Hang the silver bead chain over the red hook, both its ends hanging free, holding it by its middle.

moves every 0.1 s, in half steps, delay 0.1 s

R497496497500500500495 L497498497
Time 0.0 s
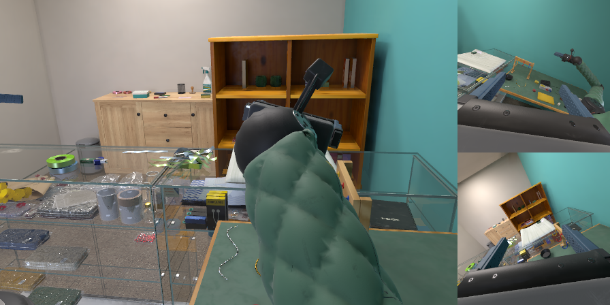C519 R526534394528507596593523471110e516578225 L370535453600507494495487401110e278650466

R494506506496500499500
R489522518492498501491
R484542535485496500500
R478560549479494500490e539468544
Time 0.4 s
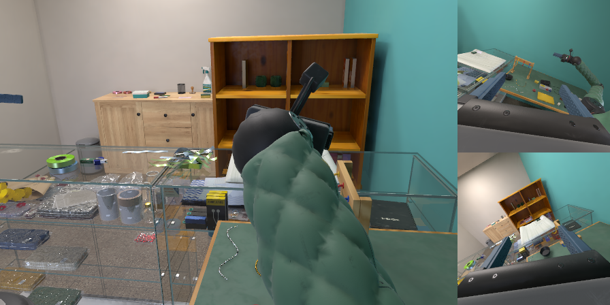C519 R525538397528511595593522471096e517577226 L370535453600507494495487401110e278650466

R473572559473492500500e552466559
R471576562471492501490e557466568
R471578562471494501500e561468579
R469580562471494501489e565476586
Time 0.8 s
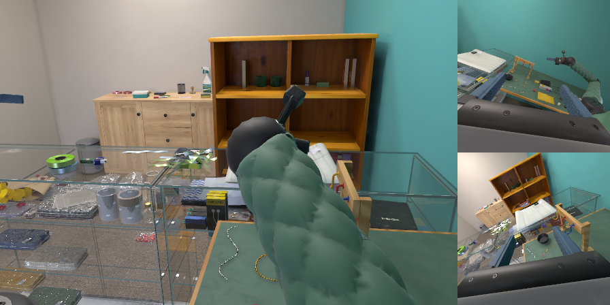C519 R520554410522530593595516472076e526570237 L370535453600507494495487401110e278650466

R471578562471492501500e566486596
R472578564471492501490e569494604
R471578562471492501500e567506613
R471576560471492501492e567522617
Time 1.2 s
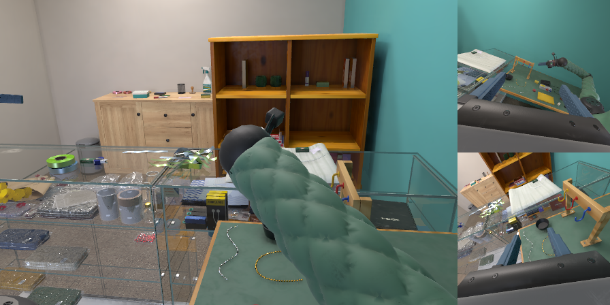C519 R514572424517550585596511474055e539566256 L370535453600507494495487401110e278650466

R472578557473494500500
R474582557473494500494
R475580554473494500500
R475584554473494500494
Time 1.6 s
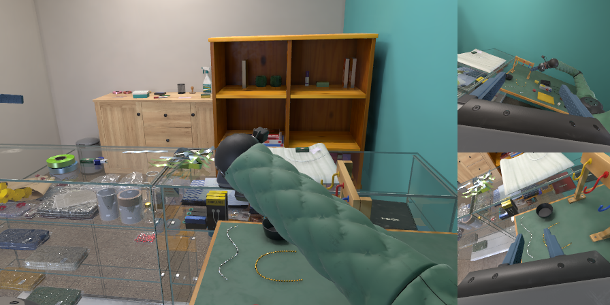C519 R509590437513567573597506477041e552571280 L370535453600507494495487401110e278649466

R478586551475494502500
R480586548475494502497
R481586546475494500500
R480586544475494500497
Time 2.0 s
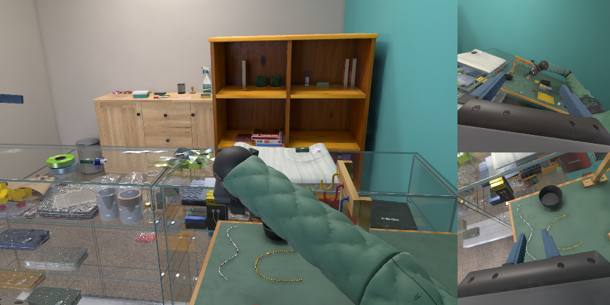C519 R505610449509580560598503481032e558584303 L370535453600507494495487401110e278649466

R484586543477494501500
R485580538479494500500
R486564530483496499500e499542570
R488550523487496500500e497534556
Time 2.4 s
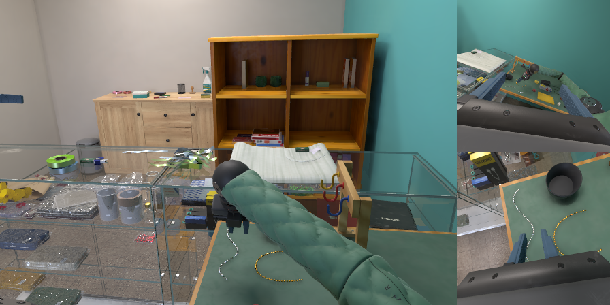C519 R502629458506589546599501486029e560597322 L370535453600507494495487401110e278649466

R494526513494498500500
hold
hold
hold
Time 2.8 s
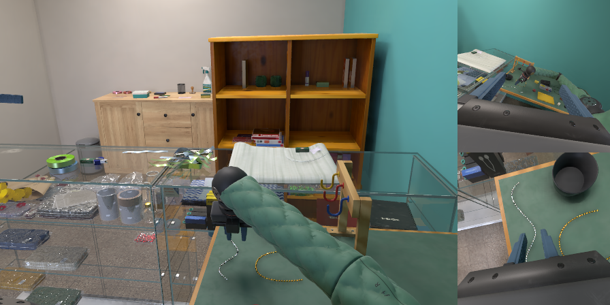C519 R501634460505591542599500487029e559601329 L370535453600507494495487401110e277649466

R498496501
hold
hold
R497492499
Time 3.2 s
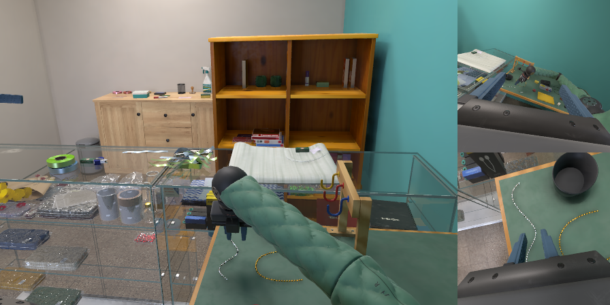C519 R501634461505591542599500487029e559601329 L370535453600507494495487401110e277649466

hold
hold
hold
R498510507
